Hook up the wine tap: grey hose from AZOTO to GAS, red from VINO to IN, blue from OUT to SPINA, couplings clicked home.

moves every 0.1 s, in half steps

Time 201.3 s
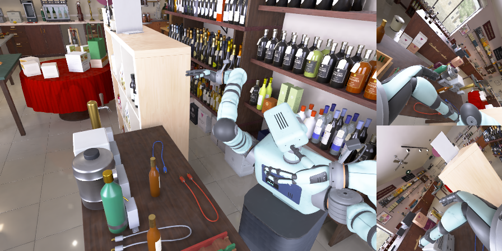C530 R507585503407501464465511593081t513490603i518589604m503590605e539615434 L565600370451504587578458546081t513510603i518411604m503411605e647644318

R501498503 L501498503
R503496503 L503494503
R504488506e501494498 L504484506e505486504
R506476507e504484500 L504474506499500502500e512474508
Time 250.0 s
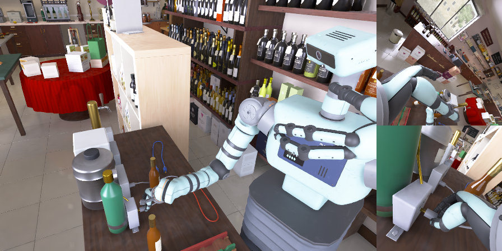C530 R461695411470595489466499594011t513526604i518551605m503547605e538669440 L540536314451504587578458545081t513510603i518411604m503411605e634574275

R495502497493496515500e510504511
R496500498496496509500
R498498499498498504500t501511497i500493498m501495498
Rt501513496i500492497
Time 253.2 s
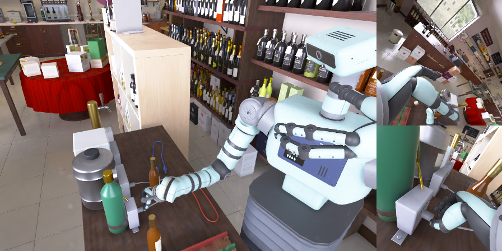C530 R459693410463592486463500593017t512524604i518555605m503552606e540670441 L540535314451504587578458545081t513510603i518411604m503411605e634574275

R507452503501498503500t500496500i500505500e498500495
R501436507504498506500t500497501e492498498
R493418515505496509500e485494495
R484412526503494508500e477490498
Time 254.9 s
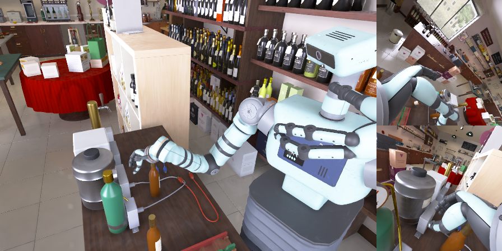C530 R449656424455589489457489589027t512520605i518559605m503559606e528664443 L540535314451504587578458545081t513510603i518411604m503411605e634574275

R492498507503492508500e501500522
R489498510504490511500e506502525
R484498510509484513500e508502530
R480494510512480517500e509500537
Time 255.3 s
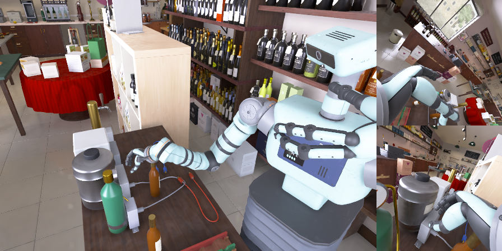C530 R445656426448585489449480584027t512520605i518559605m503559606e529665449 L540535314451504587578458545081t513510603i518411604m503411605e634574275

R476490513517476521500e510500544
R476484513524472524500e514498551
R475476515530468529500e515496558
R477462516536464536500e516490567
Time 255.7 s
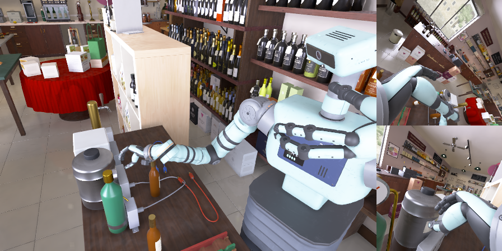C530 R439652429434575493439453564027t512520605i518559605m503559606e532664460 L540536314451504587578458545081t513510603i518411604m503411605e634574275

R483446512546460543500e517484574
R494434504557456548500e518476581
R507430490567452551500e518468585
R525438470574446550500e518460585
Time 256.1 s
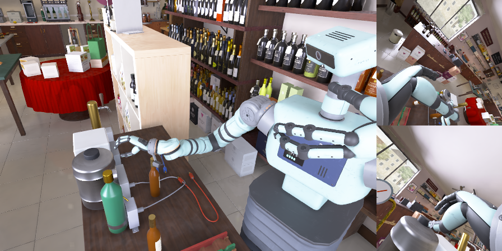C530 R438637428413550495450414510027t512520605i518559605m503559606e536659477 L540535314451504587578458545081t513510603i518411604m503411605e634574275

R543456449581440548500e520452582
R563482434589436546500e519446579
R584514428595430542500e517442574
R599548433596426535500e516438567
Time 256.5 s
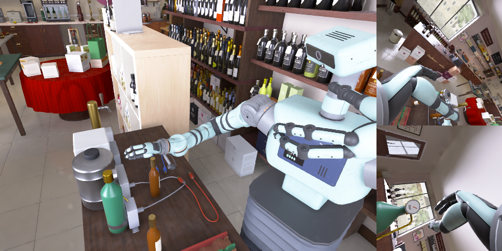C530 R453636413407529476494425434027t512520605i518559605m503559606e540647495 L540536314451504587578458545081t513510603i518411604m503411605e634574275

R613578446596424531500
R622600470594424526500
R626614499593424519500e506432545
R627618526590424511500e500430538
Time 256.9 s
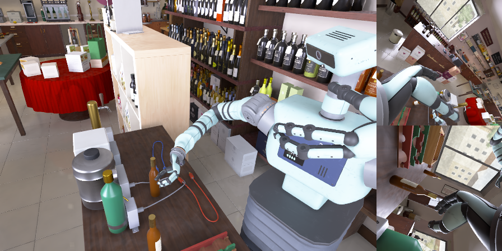C530 R480660408424541450550489414027t512520605i518559605m503559606e543633506 L540536314451504587578458545081t513510603i518411604m503411605e634574275

R623612554584426504500e497432530
R615600575576432498500e494434523
R603584587569438494500e492440518
R591564595563444492500e491448511
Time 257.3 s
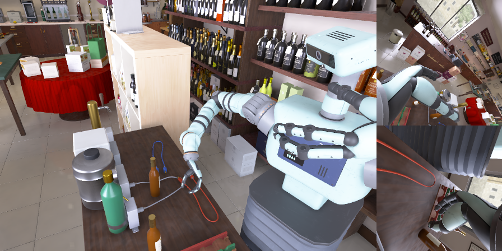C530 R506682425451571449585527455027t512520605i518559605m503559606e543619512 L540536314451504587578458545081t513510603i518411604m503411605e634574275

R577546595556450488500e487454505
R564532587548458487500e486462502
R551520576540466490500e490468502
R538510561531474490500e489474499
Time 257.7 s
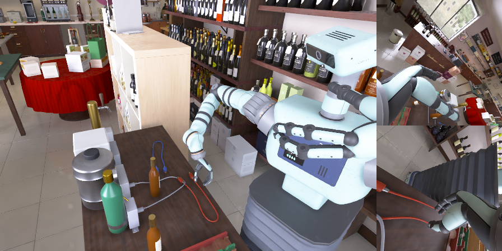C530 R519690444470589464595529493027t512520605i518559605m503559606e542610514 L540535314451504587578458545081t513510603i518411604m503411605e634574275

R526504543523484493500e488482497
R517500525513490495500e496490500
R508498510506496496500
hold
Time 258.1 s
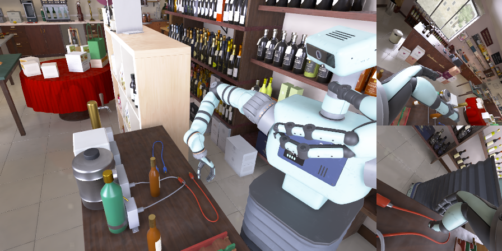C530 R523691449476592471597526501027t512520605i518559605m503559606e541607514 L540535314451504587578458545081t513510603i518411604m503411605e634574275

hold
hold
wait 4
R499500493506496501500
R496502489513492500500
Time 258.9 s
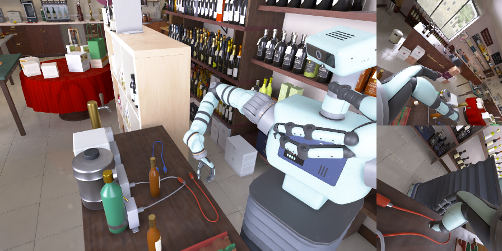C530 R522691449476593472597526503027t512520605i518559605m503559606e539608513 L540535314451504587578458546081t513510603i518411604m503411605e634574275

R493504486521488497500
R491504482527486495500
R490504480529484494500
R490508478532480493500
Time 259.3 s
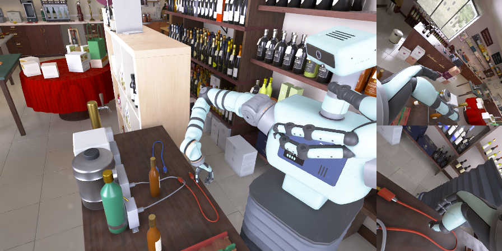C530 R520693446481598488596520518027t512520605i518559605m503559606e526613504 L540536314451504587578458546081t513510603i518411604m503411605e634574275

R487510470530480492500
R485512460530480492500
R485512460529480489500
R485510465527482488500
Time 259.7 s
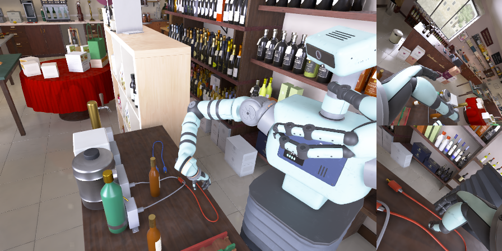C530 R517697439489599509593507536027t512520605i518559605m503559606e513624488 L540535314451504587578458546081t513510603i518411604m503411605e634574275

R487508470527484490500
R490506478521486492500
R496502489511492494500
hold
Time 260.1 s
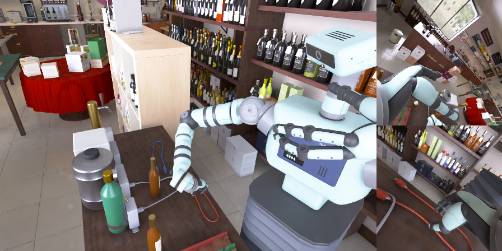C530 R515698434494597524589494545027t512520605i518559605m503559606e506629475 L540536314451504587578458545081t513510603i518411604m503411605e634574275

R504498502
hold
hold
hold
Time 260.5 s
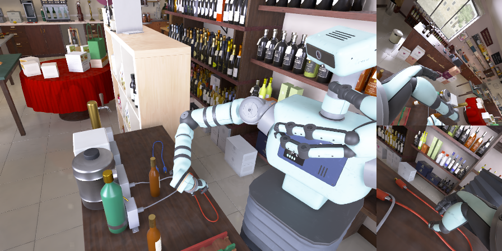C530 R515698434494597524589494545027t512520605i518559605m503559606e506629475 L540535314451504587578458546081t513510603i518411604m503411605e634574275

R498508508
R496518518502500501500
R494524522
R493526519
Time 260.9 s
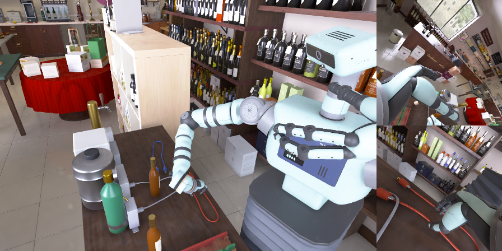C530 R514702437494597525589494545027t512520605i518559605m503559606e506629476 L540536314451504587578458545081t513510603i518411604m503411605e634574275

R495522515
R497516512t500505500i499498500m500496500
R497510505t500507500i499496500m500494500
Ri500496500m500494500
